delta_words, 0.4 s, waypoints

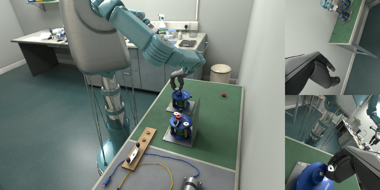R 147 555 919, 0 100 0, -62 0 79, 16, tips 14 31 124, 24 62 125, 7 62 125. L 69 446 1499, 24 94 24, -70 0 72, 11, tips 16 -28 124, 16 -65 125, 6 -43 74. Base. Camera 656, -5 53 84, 100 9 0

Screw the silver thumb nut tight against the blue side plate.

R right 0 ccw 30 open 5t500497500i500502500m499503500 L right 0t500500500i500501500m500500499
